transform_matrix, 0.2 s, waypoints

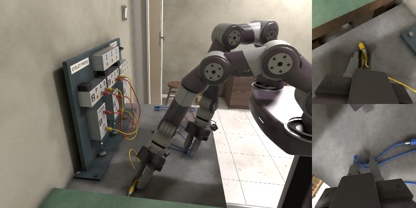R 396 20 21, 32 32 -89, 70 -71 0, 28. L 576 222 18, 42 48 -77, 74 -67 -1, 30. Base. Camera 430 777 592, 13 -90 -42, -99 -14 0
right matrix: 0.634 0.705 0.319 0.396 0.627 -0.709 0.322 0.020 0.453 -0.004 -0.892 0.021; gripper: 0.028
left matrix: 0.521 0.742 0.423 0.576 0.563 -0.671 0.484 0.222 0.642 -0.014 -0.766 0.018; gripper: 0.030
base: 0.000 0.000 0.000

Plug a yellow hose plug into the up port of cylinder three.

right matrix: 0.634 0.705 0.319 0.394 0.627 -0.709 0.322 0.018 0.453 -0.004 -0.892 0.027
left matrix: 0.511 0.756 0.409 0.576 0.580 -0.654 0.486 0.224 0.635 -0.011 -0.773 0.021
